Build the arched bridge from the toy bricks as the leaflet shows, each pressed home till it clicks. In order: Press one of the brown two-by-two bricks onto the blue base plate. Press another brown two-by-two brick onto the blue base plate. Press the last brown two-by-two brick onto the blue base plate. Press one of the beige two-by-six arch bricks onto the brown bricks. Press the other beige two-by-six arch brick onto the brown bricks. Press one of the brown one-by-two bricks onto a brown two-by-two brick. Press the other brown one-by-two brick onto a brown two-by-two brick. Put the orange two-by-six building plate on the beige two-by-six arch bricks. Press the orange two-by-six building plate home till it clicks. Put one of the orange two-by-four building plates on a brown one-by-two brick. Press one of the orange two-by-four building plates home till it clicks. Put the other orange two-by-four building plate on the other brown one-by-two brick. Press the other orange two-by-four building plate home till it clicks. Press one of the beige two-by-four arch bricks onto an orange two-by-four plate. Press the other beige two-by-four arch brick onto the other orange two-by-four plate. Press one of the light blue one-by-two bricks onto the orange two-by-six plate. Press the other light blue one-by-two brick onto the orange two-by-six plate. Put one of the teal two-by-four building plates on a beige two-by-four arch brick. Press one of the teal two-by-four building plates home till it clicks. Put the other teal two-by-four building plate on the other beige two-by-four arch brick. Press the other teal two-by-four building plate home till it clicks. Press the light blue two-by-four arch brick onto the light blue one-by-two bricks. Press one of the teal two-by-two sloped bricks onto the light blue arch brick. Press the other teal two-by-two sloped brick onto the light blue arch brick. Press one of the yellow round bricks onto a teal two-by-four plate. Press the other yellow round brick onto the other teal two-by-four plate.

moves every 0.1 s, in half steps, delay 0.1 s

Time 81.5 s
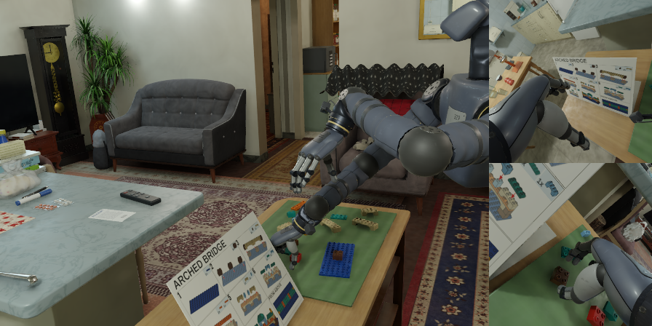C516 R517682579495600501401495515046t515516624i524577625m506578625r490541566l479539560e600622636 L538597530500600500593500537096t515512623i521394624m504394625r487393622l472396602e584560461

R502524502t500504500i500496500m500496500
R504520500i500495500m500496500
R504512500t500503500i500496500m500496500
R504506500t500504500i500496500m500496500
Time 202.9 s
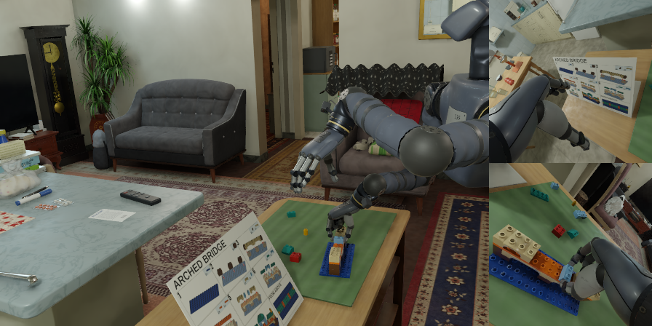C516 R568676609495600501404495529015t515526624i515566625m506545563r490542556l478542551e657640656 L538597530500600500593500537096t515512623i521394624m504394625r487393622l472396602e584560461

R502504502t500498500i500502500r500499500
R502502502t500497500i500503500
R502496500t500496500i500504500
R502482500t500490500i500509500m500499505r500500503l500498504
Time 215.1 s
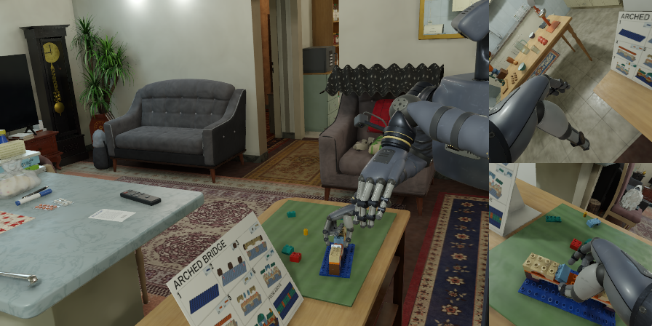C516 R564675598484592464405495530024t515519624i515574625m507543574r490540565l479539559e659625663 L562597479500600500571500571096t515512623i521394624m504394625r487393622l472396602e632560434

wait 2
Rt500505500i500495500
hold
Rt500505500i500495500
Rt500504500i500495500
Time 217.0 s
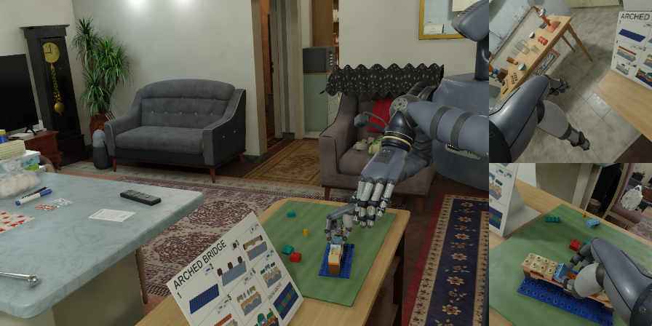C516 R564674598484592465405495530005t515532623i516561624m507544566r491540558l479539553e658625664 L562597479500600500571500571096t515512623i521394624m504394625r487393622l472396602e632560434

R503498494500530500500t501506498i501493498m500501498r499501499l500501499
R502500496t502509497i502491497
R502506498t502511496i502489496m500501499r499501499l500501499
R502510502t501504499i500495499r500501499l500501499
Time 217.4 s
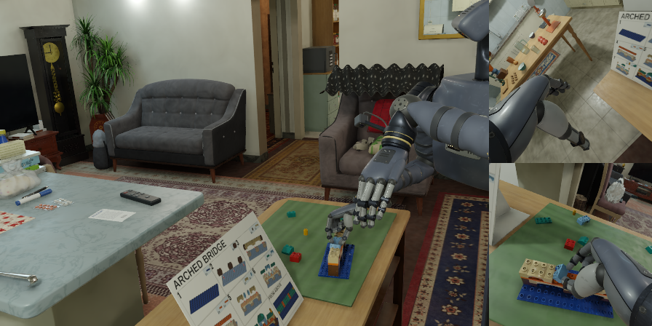C516 R564673597478592468411495545006t514532623i516561624m507544563r490541557l479541552e662630655 L562597479500600500570500571096t515512623i521394624m504394625r487393622l472396602e632560434

R502514502t501503499i500496499
R504518500r500501499
R504518498t502504499i501495498
R502516498t502506499i501492497
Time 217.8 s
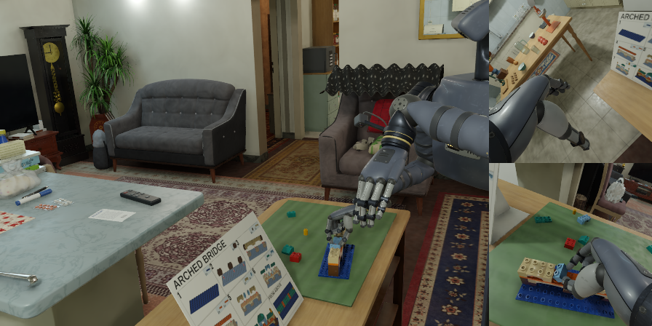C516 R564674598478592468411495545006t513533622i516562625m507545563r490542556l478542551e663630655 L562596479500600500571500571096t515512623i521394624m504394625r487393622l472396602e632560434

Rt503507499i502490497
Rt504509498i502488496
Rt504511497i502486495
R502508498t504508498i501489496m499500501r500500501l500500501
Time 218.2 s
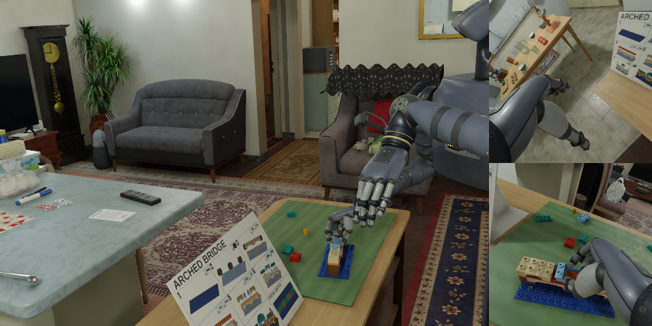C516 R564675598478592468411495545005t512533622i516562624m507545563r490543556l478542551e663630655 L562597480500600500571500571096t515512623i521394624m504394625r487393622l472396602e632560434

R502504500t504497500i500500499m499500502r500498503l500500503
R502502500t504485502i500513501m500499506r500498506l501498506
Rt503480502i500518501m500499510r500498509l501497507
R502502500t502479502i499518501l500499503
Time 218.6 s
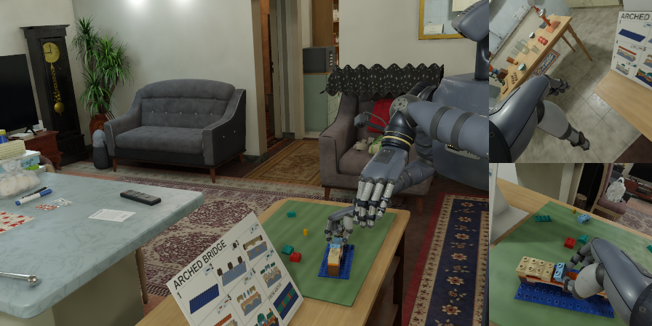C516 R564675598479592468411495545008t514531622i516564624m506544565r490541559l478541554e663630655 L562597479500600500570500571096t515512623i521394624m504394625r487393622l472396602e632560434

R502500500t501485500i499508500m500500506l500500502
R504494500t500495500i500502500m500500502l500500502
R504488500504498498500t500501500l500500502
R502484498515494496500t500504500
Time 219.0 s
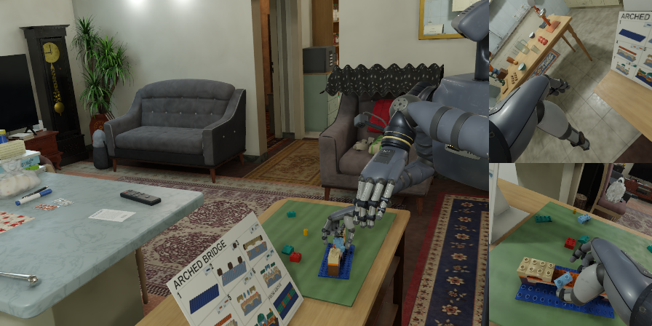C516 R564674597479592468411495545038t515509624i515581625m506544574r490540566l478540558e662630655 L562597479500600500570500571096t515512623i521394624m504394625r487393622l472396602e632560434

R499480492525490491500l501500501e424528493
R497480490532488486500
R495484489536486484500
R497488490532488486500
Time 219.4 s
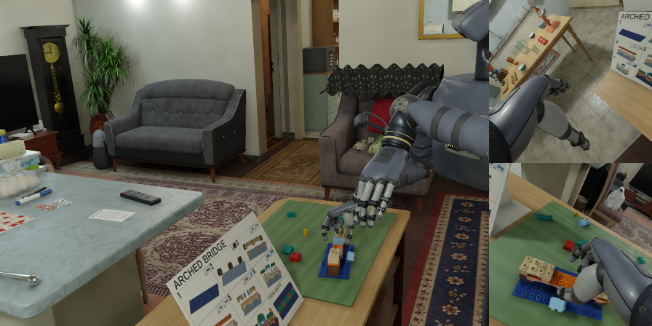C516 R564670596487598482408494538034t515513624i515581625m506544574r490540566l479540560e653633655 L562597479500600500570500571096t515512623i521394624m504394625r487393622l472396602e632560434

R499494492525490491500
R502500496515494494500
R502502500506498497500
hold
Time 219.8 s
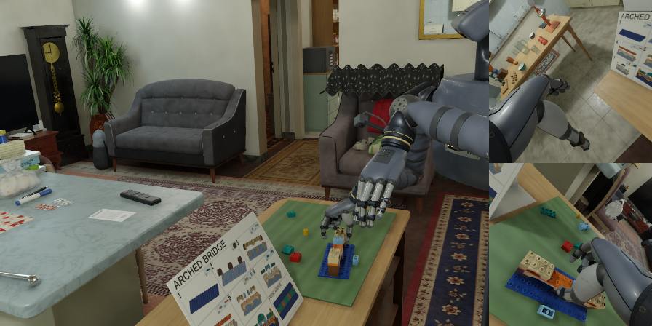C516 R563668595495600501405495530034t515513624i515581625m506544574r490540566l479539560e643637651 L562597479500600500571500571096t515512623i521394624m504394625r487393622l472396602e632560434

hold
hold
R506500501504490498500t500503500i500497500
R510498499508480497500t501513499i501487499m500500498r500500498l500500498
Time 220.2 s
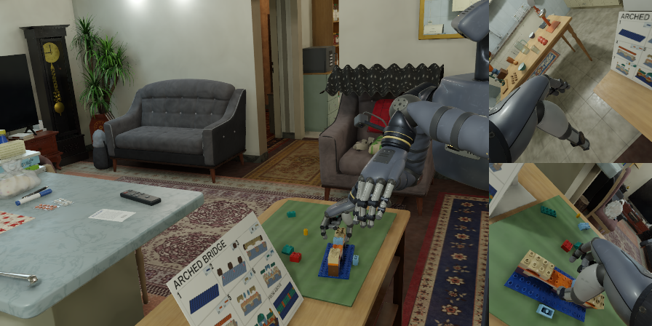C516 R563668595496600502404495529034t515513624i515580625m506544574r490540566l479539560e642638650 L562597479500600500571500571096t515512623i521394624m504394625r487393622l472396602e632560434

R514496500514470498500t500503500i500497500m499500500r500501500l500499500
R518496498520460498500t500514498i501487498m500500498r500501498l500500498
R520498498524452499500t499496501i499505501m500500501r500500501l500500501
R523500497526450501500e454476533
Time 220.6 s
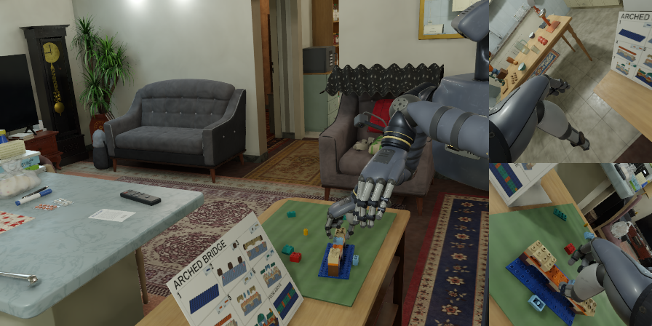C516 R566667595495599514400495503018t516524623i516570624m506543573r490541565l479539559e639634656 L562597479500600500571500571096t515512623i521394624m504394625r487393622l472396602e632560434

R525502497526450503500
R524504499526448505500
R526506499523448507500
R526510499523448511500
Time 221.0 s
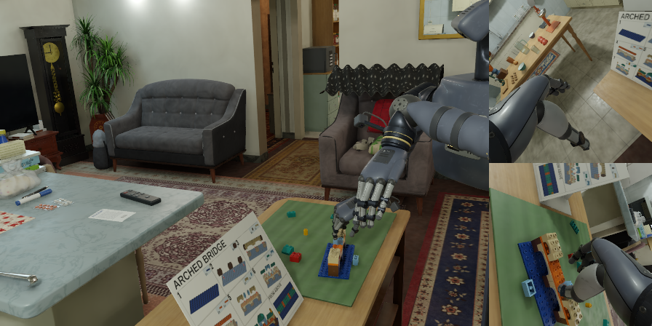C516 R570667595484594529407496463028t515517625i515577626m506543574r490540566l479539560e633627666 L562597479500600500571500571096t515512623i521394624m504394625r487393622l472396602e632560434

R528516499523448513500
R528522501520448515500
R526528503518448518500
R528532503518450520500
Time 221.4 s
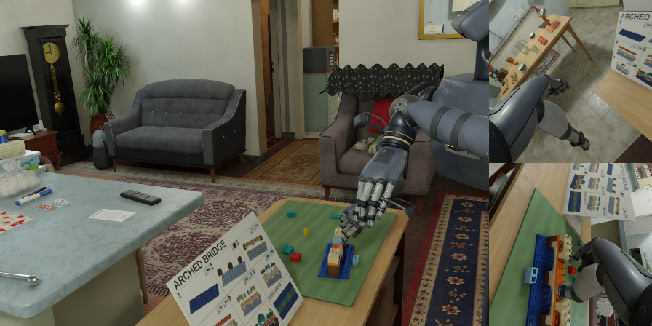C516 R575670595461586534429496429028t515517625i515577626m506544574r490540566l479539560e631617674 L562597479500600500571500571096t515512623i521394624m504394625r487393622l472396602e632560434

R526536503516452520500e480472518
R524538505512456520500
R520538504508464515500
R516536504505472513500
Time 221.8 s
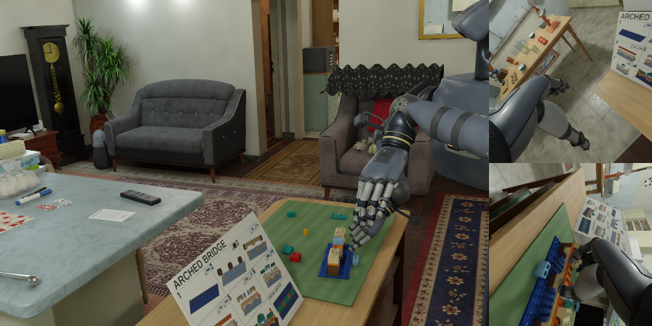C516 R579677595439575525458497409028t515517625i515577626m506544574r490540566l479539560e630610679 L562597479500600500571500571096t515512623i521394624m504394625r487393622l472396602e632560434

R512530503503482508500
R508524503502490504500
R504514502
R504508502500498500500
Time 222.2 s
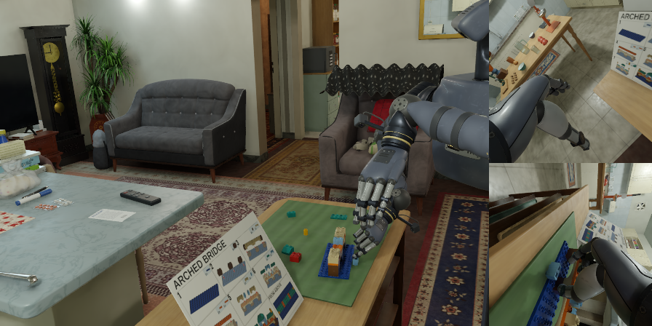C516 R580682595432571519470497405028t515517625i515577626m506544574r490540566l479539560e631609680 L562597479500600500571500571096t515512623i521394624m504394625r487393622l472396602e632560434

hold
R502502502
R502502502
R502508502500498500500
R502516502500494500500
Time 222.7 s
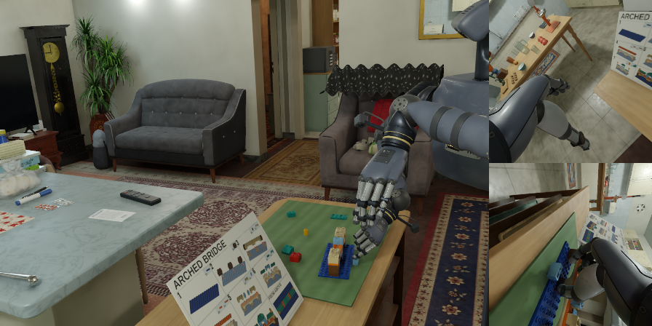C516 R580682595432571518471497404028t515517625i515577626m506544574r490540566l479539560e631609680 L562597479500600500571500571096t515512623i521394624m504394625r487393622l472396602e632560434

R502524500
R504528502
R504526502
R504520502
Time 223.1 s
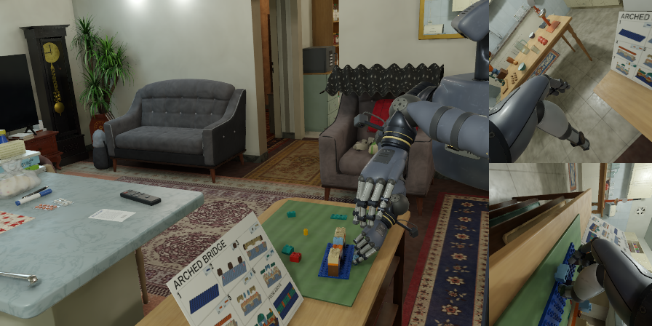C516 R580687594432571517473497404028t515517625i515577626m506544574r490540566l479539560e632610679 L562597479500600500571500571096t515512623i521394624m504394625r487393622l472396602e632560434

R502512502
hold
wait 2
Rt500507500i500494500
hold
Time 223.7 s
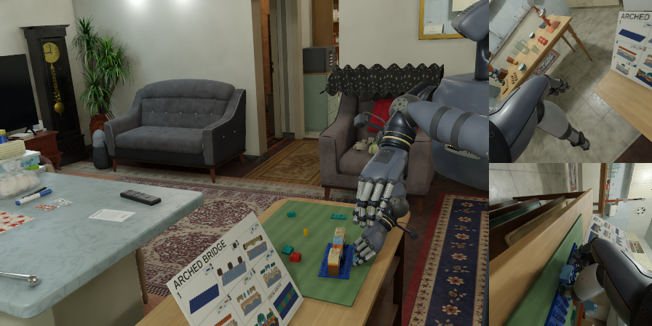C516 R580689594432571517473497404028t515517625i515577626m506544574r490540566l479539560e632612678 L562597479500600500571500571096t515512623i521394624m504394625r487393622l472396602e632560434

R504504502t500507500i500494500
Rt500506500i500493500
Rt500505500i500493500
Rt500505500i500496500
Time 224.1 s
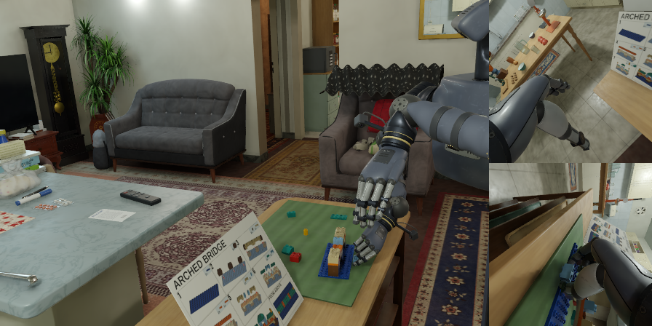C516 R580689594432571517473497404017t515525625i515570626m506543574r490540566l479539560e632612678 L562597479500600500571500571096t515512623i521394624m504394625r487393622l472396602e632560434

Rt501506498i501492498l500500499
Rt501513496i502486496m500500497r500500497l500500497
Rt502518494i503481494l501500497
Ri502483495m500500497r500500497
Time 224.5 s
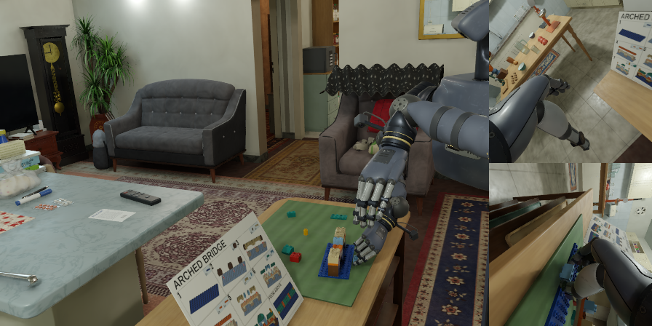C516 R580689594432571517473497404015t515526625i515568626m506543573r490540565l478539559e632612678 L562597479500600500571500571096t515512623i521394624m504394625r487393622l472396602e632560434

Rt501519495i502482495m500500497r500500497l501501498
Rm500500497l501500498
Rt502518495m500500497r500500497l500500498
Rt502518495m500500497r500500497l500500498
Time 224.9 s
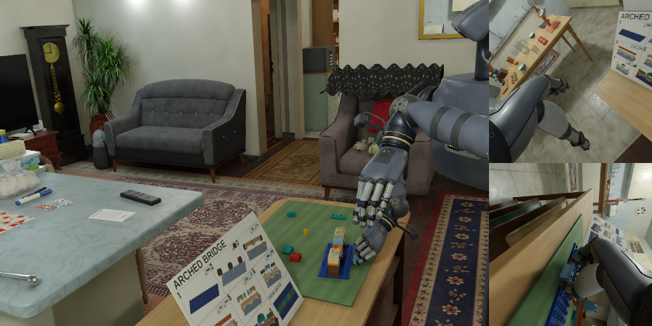C516 R580689594432571517473497404014t515527624i515567626m506544569r490540561l479540555e632612678 L562597479500600500571500571096t515512623i521394624m504394625r487393622l472396602e632560434

hold
R502496502m500500497r500501497l500501498
R502484502
R500474498498498496500
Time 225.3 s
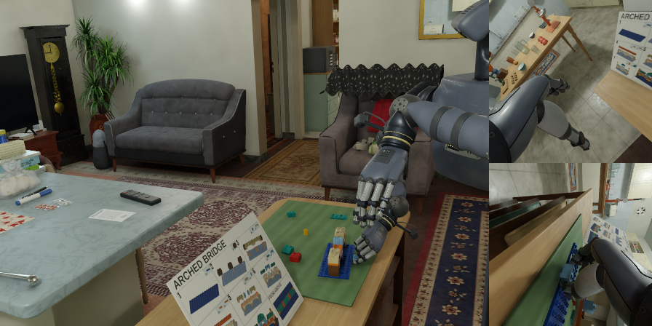C516 R580688594432571517473497404014t515526624i515567626m506544565r490540558l479540553e632612678 L562597479500600500571500571096t515512623i521394624m504394625r487393622l472396602e632560434

R493466489495498487500m500501498r499501499l500501499
R485458478493496477500
R478454469492492465500
R476456463491492459500t501518495r500502499
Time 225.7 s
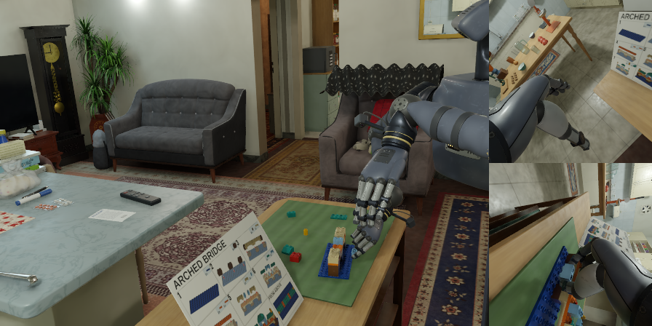C516 R578680590441580512475497403015t515526624i515567626m506545563r490541557l478542552e626607681 L562597479500600500571500571096t515512623i521394624m504394625r487393622l472396602e632560434

R474458463491492457500
R476462463491492457500
R476468463491492457500
R475472461491492457500e417482468
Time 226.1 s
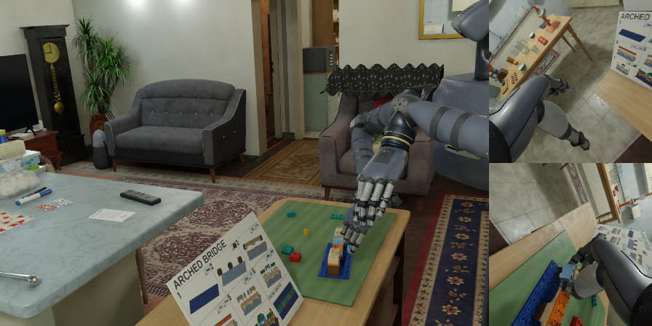C516 R572671581469595504481498402015t515526624i515567626m506545563r490543556l478542551e608599680 L562597479500600500570500571096t515512623i521394624m504394625r487393622l472396602e632560434

R472476462491492457500
R471482460491492457500
R473490456493492455500
R471500452494492451500
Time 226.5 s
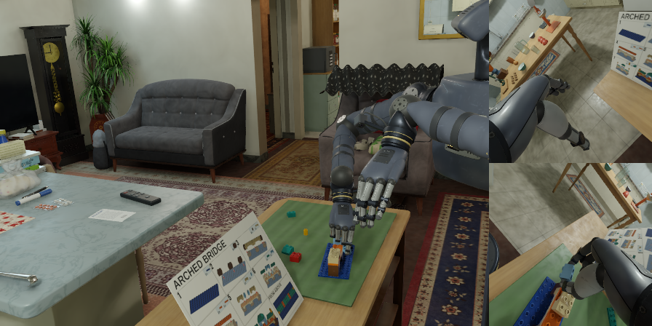C516 R567667572500600497486497401015t515527624i515567626m506545563r490543556l478542551e594596674 L562597479500600500571500571096t515512623i521394624m504394625r487393622l472396602e632560434

R468512450494490447500
R468530448495490445500
R468546446494490447500
R472556450496492451500
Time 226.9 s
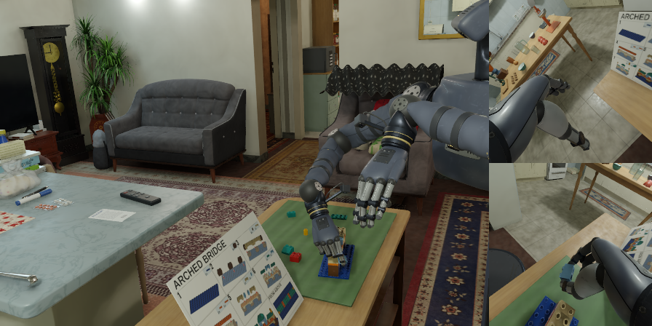C516 R561671561539592495492498400015t515527624i515567626m506545563r490543556l478542551e583605658 L562597479500600500571500571096t515512623i521394624m504394625r487393622l472396602e632560434

R477560459497492457500
R482562468498494466500
R485560474499496472500
R492548483500498482500
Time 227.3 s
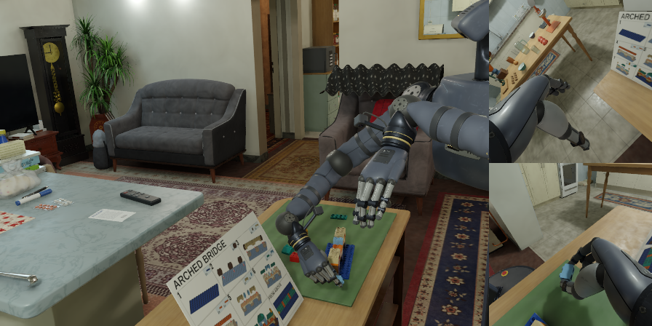C516 R556683552566575496498497400015t515527624i515567626m506545563r490543556l478542551e577617634 L562597479500600500570500571096t515512623i521394624m504394625r487393622l472396602e632560434

R501532492501498490500
R504518498
R504512500
R504508502
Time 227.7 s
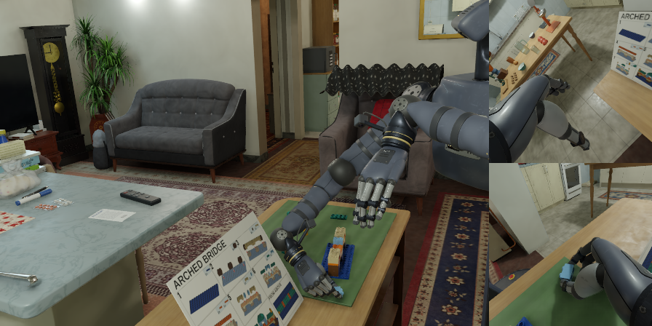C516 R555689550571570497499497400015t515527624i515567626m506545563r490543556l478542551e576620620 L562597479500600500571500571096t515512623i521394624m504394625r487393622l472396602e632560434

R503504504
R506504503
hold
hold
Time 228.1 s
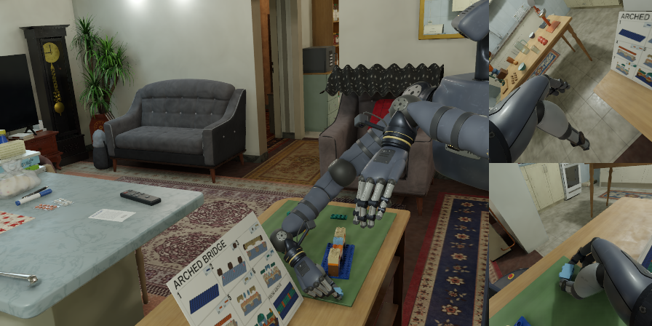C516 R555690550571570497499497400015t516527624i515567626m506545563r490543556l478542551e576621619 L562597479500600500571500571096t515512623i521394624m504394625r487393622l472396602e632560434

R506498503
Rt498517495l500500499
hold
hold
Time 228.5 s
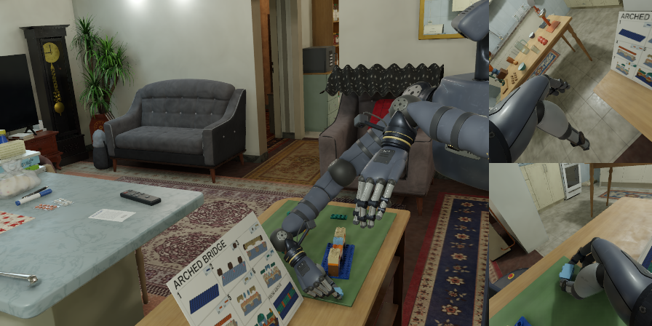C516 R555690550571570497499497400015t516527624i515567626m506545563r490543556l478542551e576621619 L562597479500600500571500571096t515512623i521394624m504394625r487393622l472396602e632560434

R506498503
hold
hold
hold
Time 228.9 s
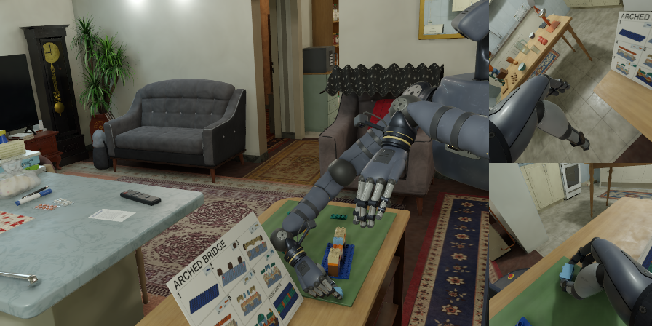C516 R555690550571570497499497400015t515527624i515568626m506545563r490543556l478542551e576621619 L562597479500600500571500571096t515512623i521394624m504394625r487393622l472396602e632560434

hold
R504500502t500509498i502490498
R504502502t501500500i500499500
R506504503t500498500i500501500
R506502503t499497500i500502500
Rt499496500i500503500
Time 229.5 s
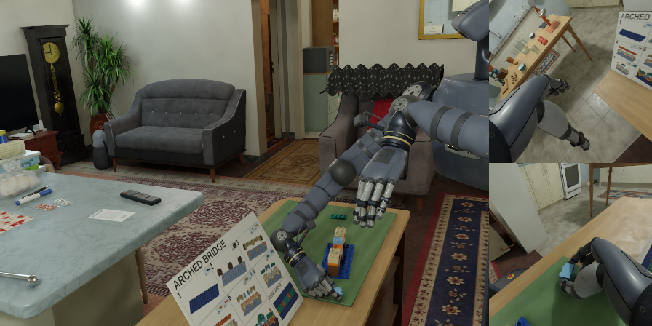C516 R555690550571570497498497400016t516526624i515569626m506545563r490543556l478542551e576621619 L562597479500600500571500571096t515512623i521394624m504394625r487393622l472396602e632560434

Rt498491500i500508499m500499503r500499502l500499501
Rt498488500i500509499m500500506r500497504l501498505
Rt497488500i500508499m500500506r500499505l501499504
Rt497489500i500502500m500500506r500499503l501498504
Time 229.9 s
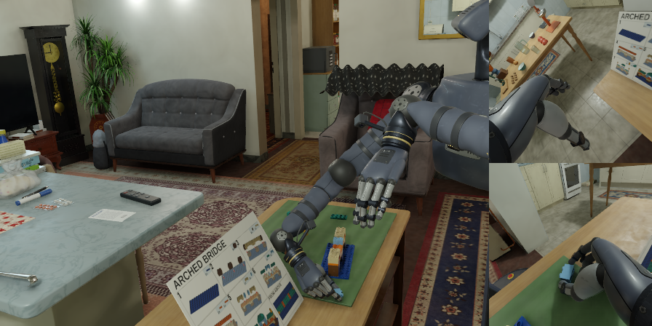C516 R555690550571570497498497400024t517521624i515576625m506544566r490542558l478540552e576621619 L562597479500600500571500571096t515512623i521394624m504394625r487393622l472396602e632560434

Rt497491500i500499500m500499505r500500502l500499504
Rm500499504r500500502l500499504
Rt496494500r500500502l500501503
R505500505t496495501r500500502l501500502
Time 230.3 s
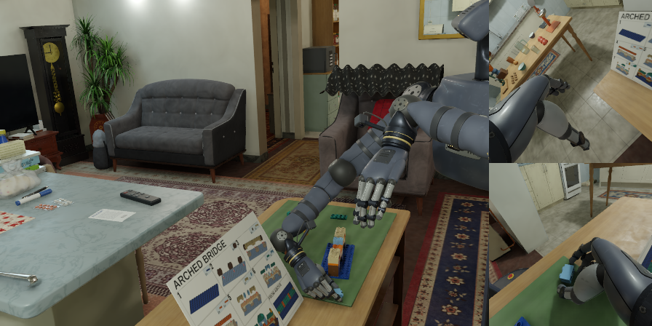C516 R555690550571570497498497400031t516515624i515578625m506543573r490541562l478539558e576621619 L562597479500600500571500571096t515512623i521394624m504394625r487393622l472396602e632560434

R505498505m500500501r500500502
Rt496496501r500500502
Rt496497500r500500502
R506488503
